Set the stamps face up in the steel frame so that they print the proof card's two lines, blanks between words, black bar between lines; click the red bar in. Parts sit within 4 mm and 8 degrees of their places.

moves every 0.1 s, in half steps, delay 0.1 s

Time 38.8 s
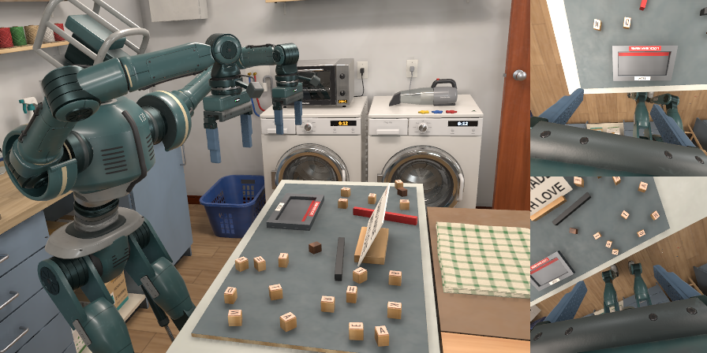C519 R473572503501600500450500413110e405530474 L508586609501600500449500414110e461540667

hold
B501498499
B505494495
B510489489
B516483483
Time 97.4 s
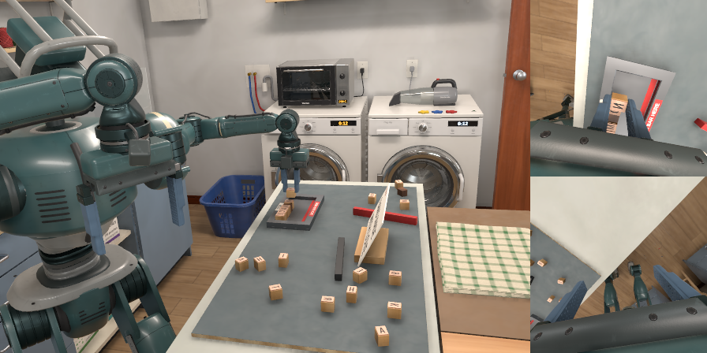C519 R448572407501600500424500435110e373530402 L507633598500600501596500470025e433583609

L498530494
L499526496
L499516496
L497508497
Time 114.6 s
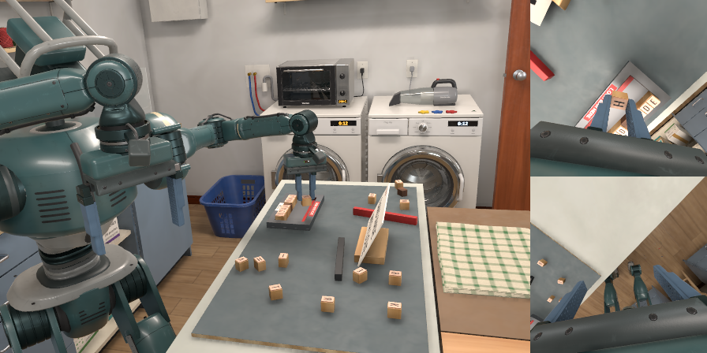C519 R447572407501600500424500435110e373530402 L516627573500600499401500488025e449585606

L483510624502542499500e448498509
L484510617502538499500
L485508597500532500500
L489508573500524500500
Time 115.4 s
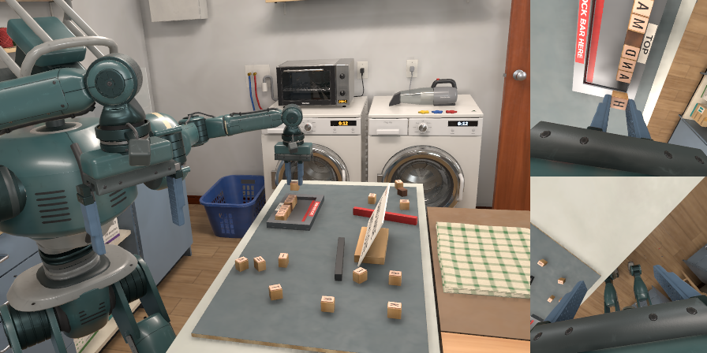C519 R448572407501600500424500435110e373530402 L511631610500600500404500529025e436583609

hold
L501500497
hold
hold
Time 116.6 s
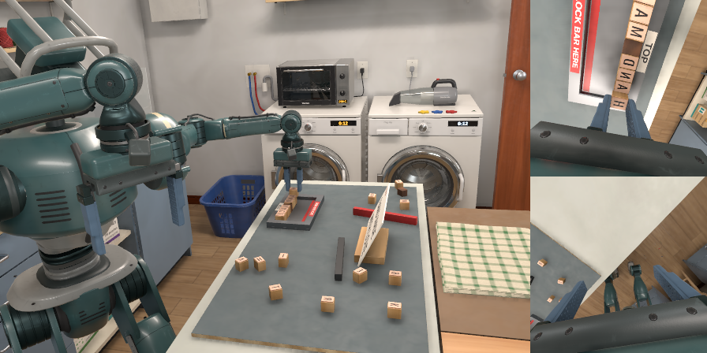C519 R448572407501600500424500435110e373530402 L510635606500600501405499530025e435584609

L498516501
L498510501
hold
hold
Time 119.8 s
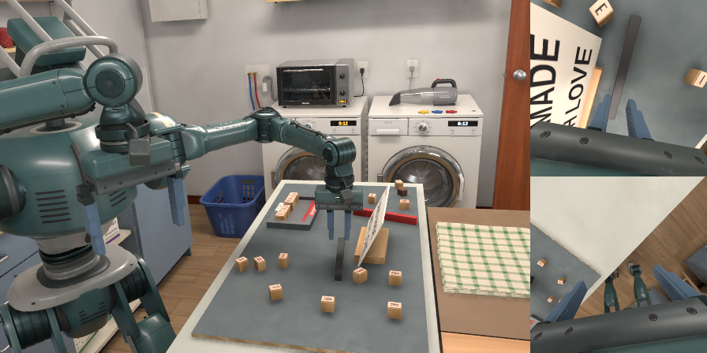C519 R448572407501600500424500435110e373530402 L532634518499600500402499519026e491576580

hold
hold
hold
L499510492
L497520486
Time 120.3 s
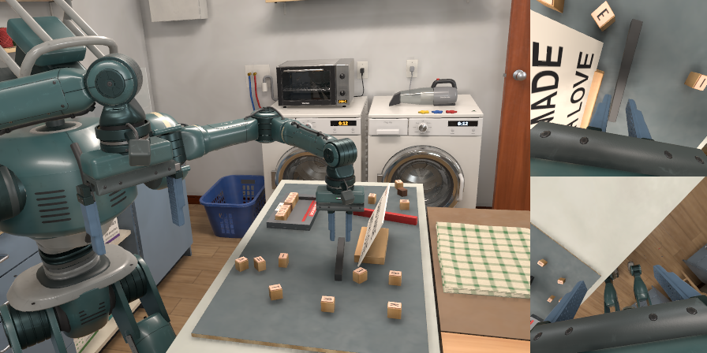C519 R448572407501600500424500435110e373530402 L532634517500600500402500519026e491576580

L498520488
L499514496500498500500
L500520500
L500530500
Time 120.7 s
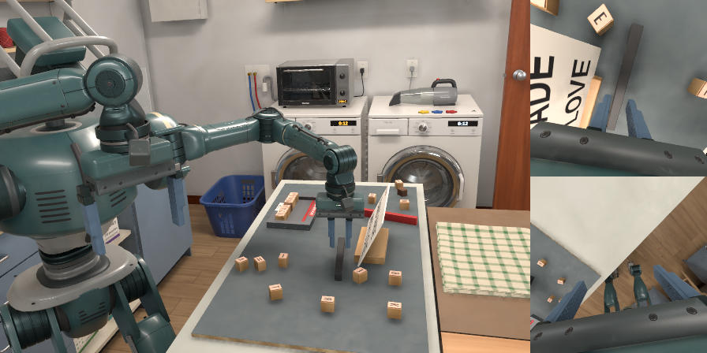C519 R448572407501600500424500435110e373530402 L532637515500600500402500519026e492575579

L500526500
L500514500500500500484
hold
hold
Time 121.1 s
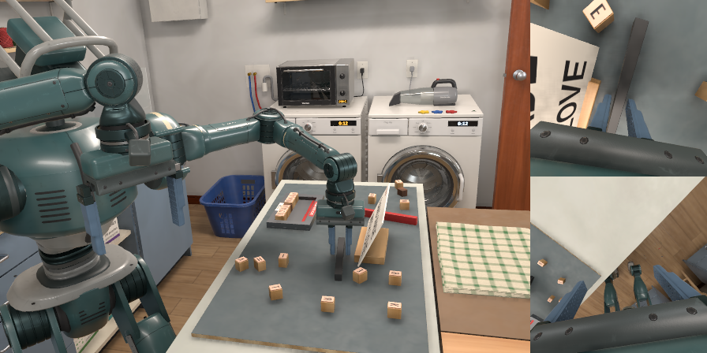C519 R448572407501600500424500435110e373530402 L532642515500600500402500519021e492576578

hold
L500496500
L500474500500500500494
L500452500
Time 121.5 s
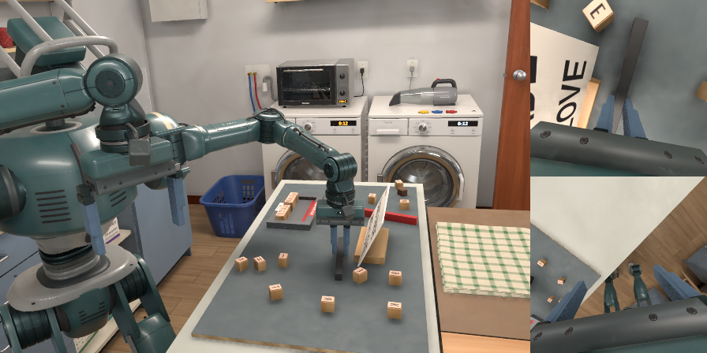C519 R448572407501600500424500435110e373530402 L532641515499600500402499519015e492576578

L497448510
L493458526500502500500
L486468552500504500500
L480474576500504500500
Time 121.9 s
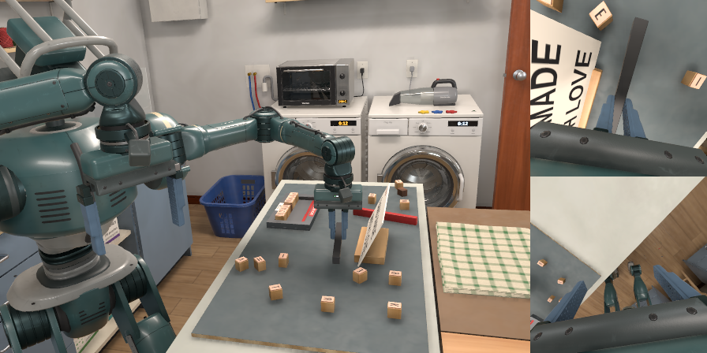C519 R448572407501600500424500435110e373530402 L531632519500600500402500520015e490576581

L472482602500504500500e428528565
L467488617500504500500
L464494625500506500500
L464496631501506502500
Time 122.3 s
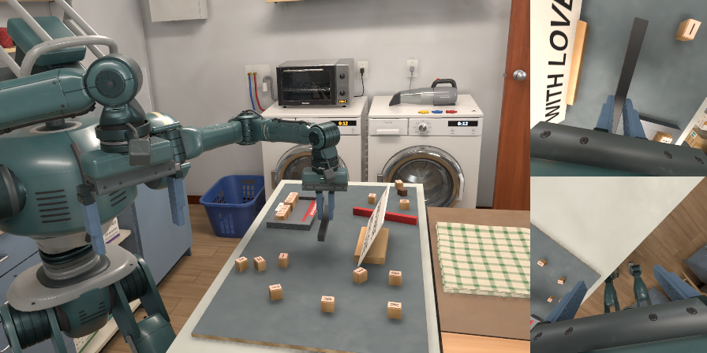C519 R448572407501600500424500435110e373530402 L525628540500600499403501522015e476580594

L465502629501506502500e402520547
L465508629500504500500e403518539
L467512622502504499500e409514530
L469514616502506499500e420512520
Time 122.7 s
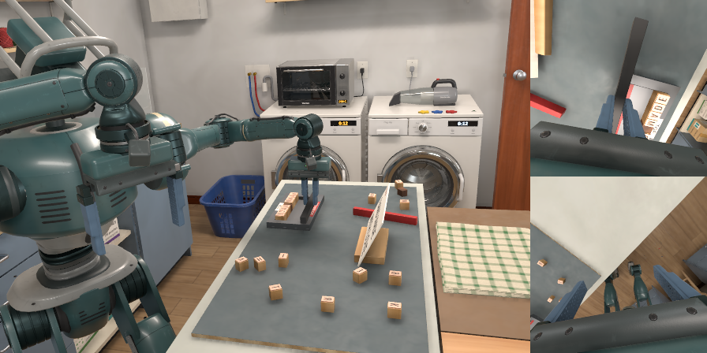C519 R448572407501600500424500435110e373530402 L518629568500600499403500526015e456584604

L475514593
L480514572
L488508543500502500500
L495502521
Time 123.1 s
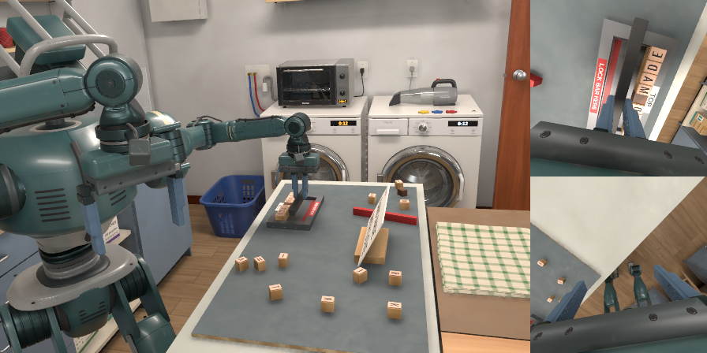C519 R448572407501600500424500435110e373530402 L513632586500600500404500529015e442586608

L500500506
L501500502
hold
hold
L501508508
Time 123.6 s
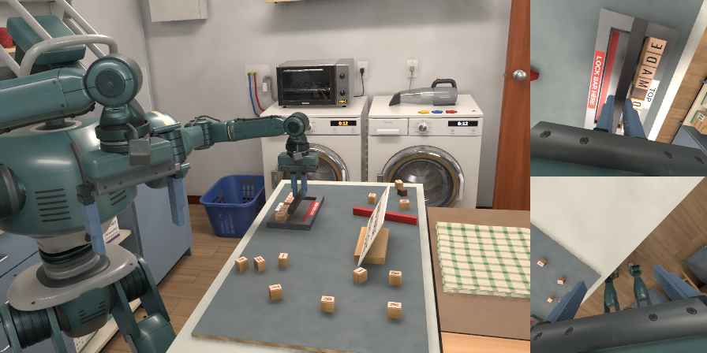C519 R448572407501600500424500435110e373530402 L513632587500600500404500529015e440586608

L502518516
L503524514
L501524504
L500520500
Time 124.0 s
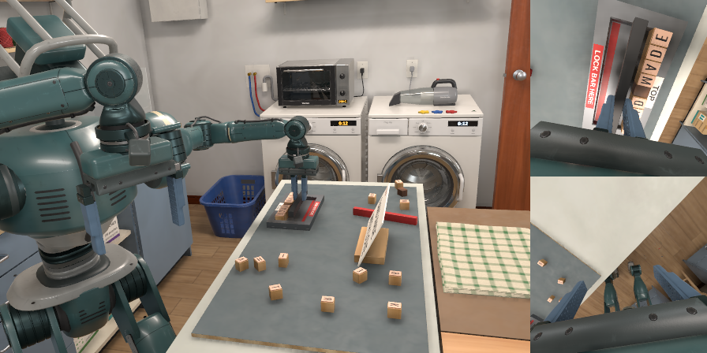C519 R448572407501600500424500435110e373530402 L513636590500600499404500529015e440586608

L500518500
L500516500e502508499
L500512500e502508499
L500508500e502504499
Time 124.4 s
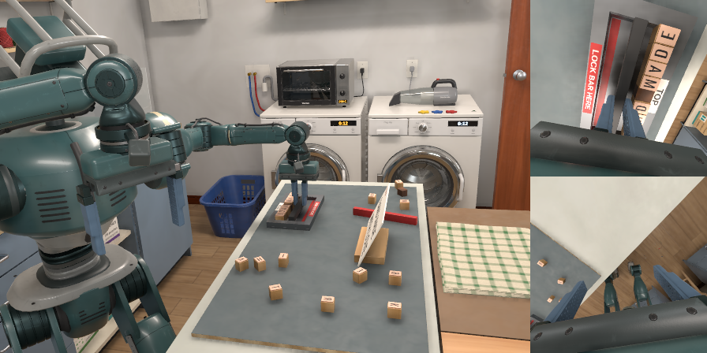C519 R448572407501600500424500435110e373530402 L513640590500600500404500529015e440587608

Le502500499
hold
hold
L500500500500500500510
L500500500500500500506
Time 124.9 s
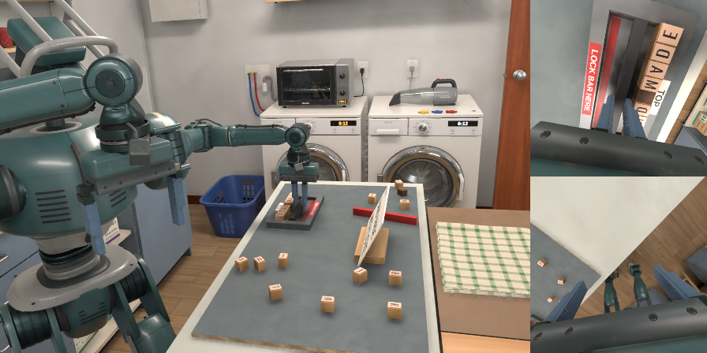C519 R448572407501600500424500435110e373530402 L513640590500600500404500529015e440588608

hold
hold
L500490500
L500468500
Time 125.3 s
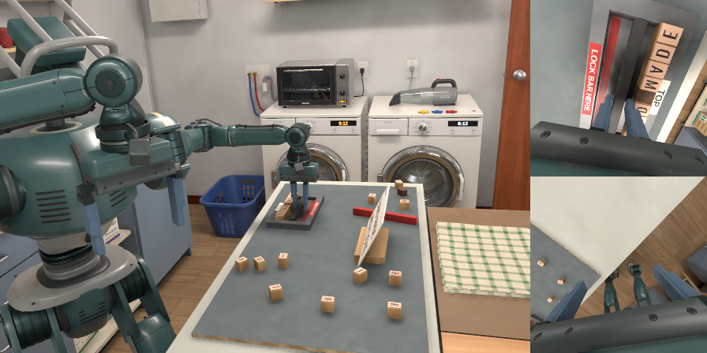C519 R448572407501600500424500435110e373530402 L513640590500600500404500529021e440588608

L507468485500500500489
L522488462e530502495
L526506456500500500488
L516508475
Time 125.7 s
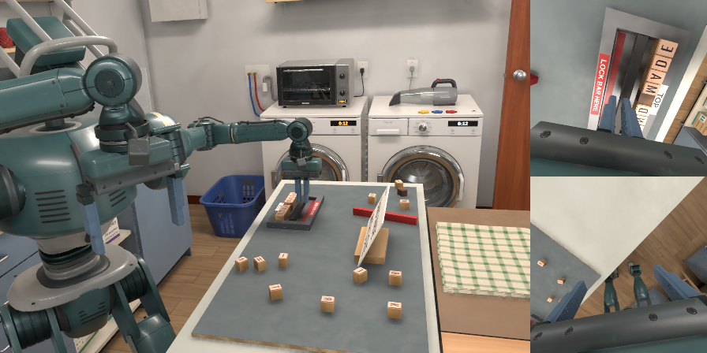C519 R447572407501600500424500435110e373530402 L516636585500600500404500529006e443586607

hold
hold
L500506500
L500520500
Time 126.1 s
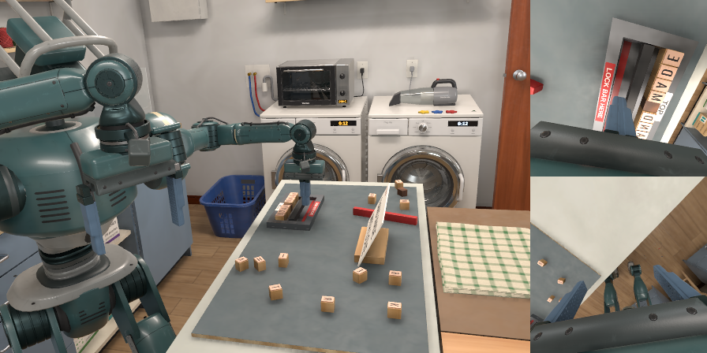C519 R447572407501600500424500435110e373530402 L517637583500600500404500529000e446587607

L496526501
L493520503
L490510502
L484502504
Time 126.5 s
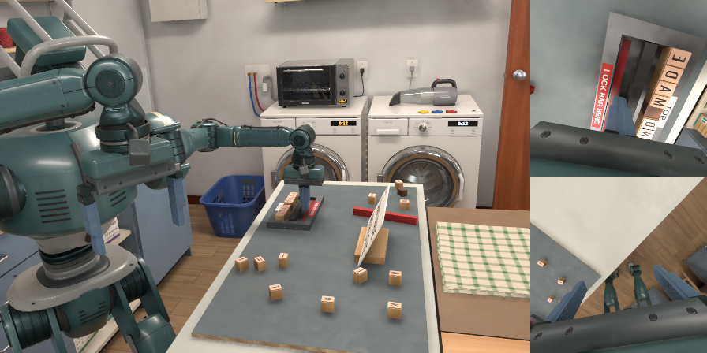C519 R448572407501600500424500435110e373530402 L516641583500600500404500529000e445587607

L483500506
L485500506
L489500504
hold
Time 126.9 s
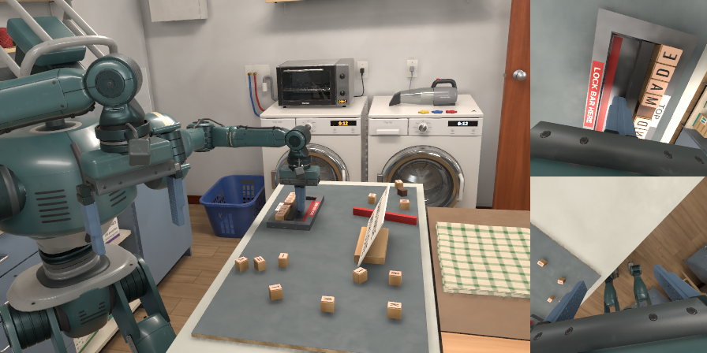C519 R448572407501600500424500435110e373530402 L513641584500600500404500529000e442587607

L500500500
L506498498
L507484497
L506462498e508498499
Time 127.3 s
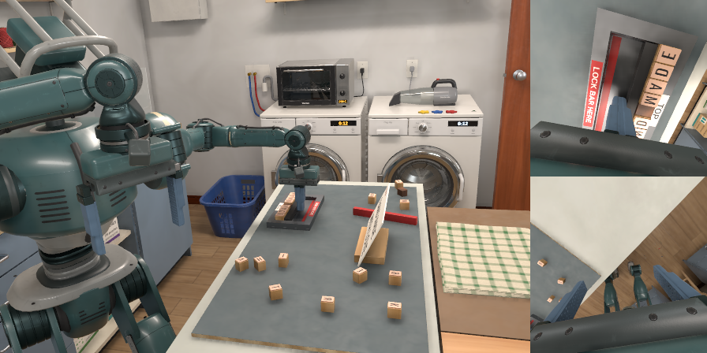C519 R448572407501600500424500435110e373530402 L514641584500600500404500529000e441587608

L507452495e510498498
L514456492500498500500
L529460485501494502536
L546454474501490502500
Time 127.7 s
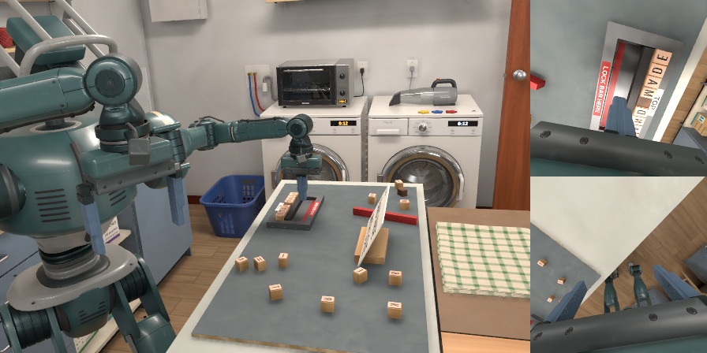C519 R447572407501600500424500435110e373530402 L516632583500600500404500528000e444586607

L568444464502486499500e575462484
L581438454502484499500e589456475
L592436448500482500500e602470459
L597438446500482500500e606482447
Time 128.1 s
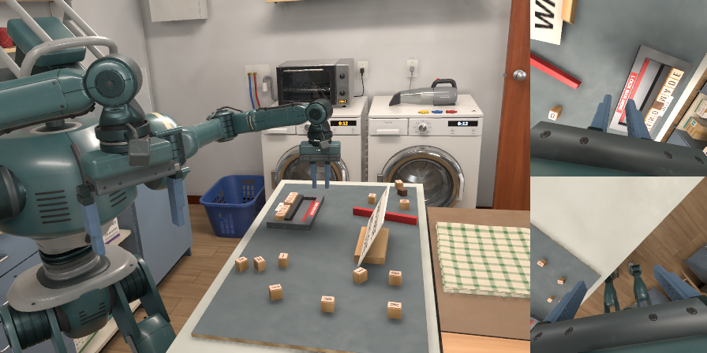C519 R447572407501600500424500435110e373530402 L530620575500600500402500518029e459579604

L599440446501482497500
L600446443502482499500
L600448443501482497500
L599454446501482497500
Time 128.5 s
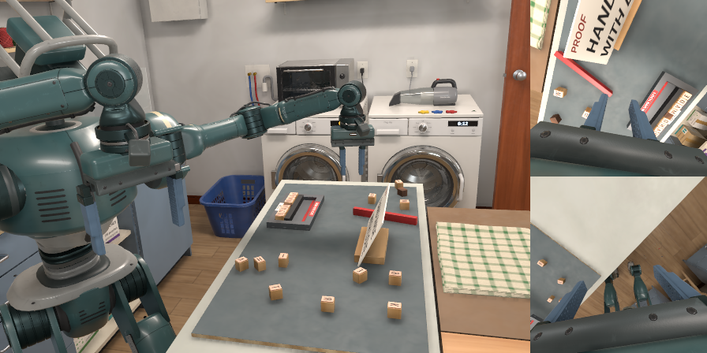C519 R447572407501600500424500435110e373530402 L550608563499600500400499505036e480575591

L585462453502484499500
L569472461502488499500
L547482476501492497500
L528488489
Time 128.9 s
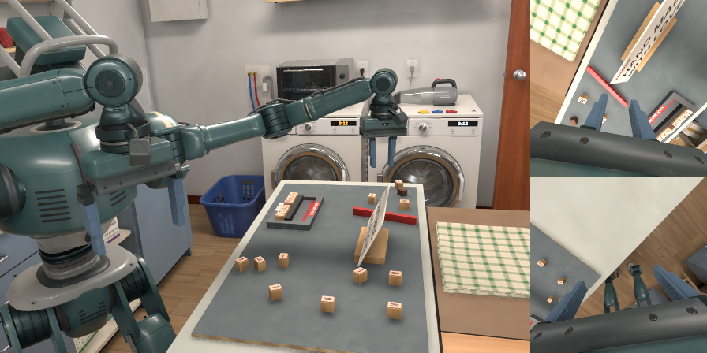C519 R448572407501600500424500435110e373530402 L566600553499600500400499495036e497571572

L512494498501498497500
hold
hold
hold
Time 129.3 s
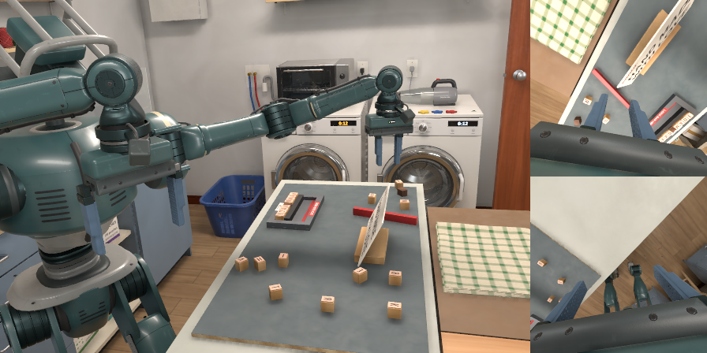C519 R448572407501600500424500435110e373530402 L569599552500600500400500493036e499570567

hold
hold
L501500502
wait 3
B499501499
B495505497
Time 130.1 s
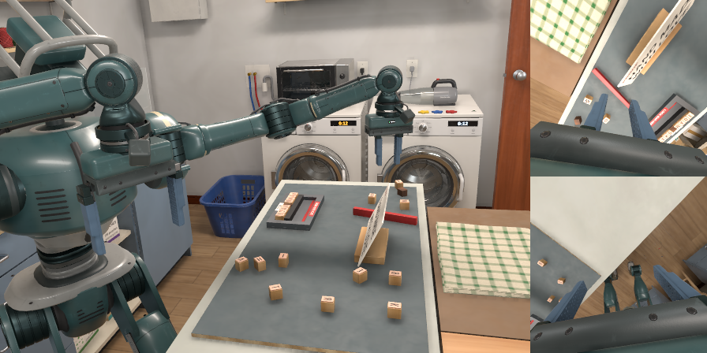C519 R448572407501600500424500435110e373530402 L569599552500600500400500493036e499570567

B489510494
B483516490
B477521486
B473525483
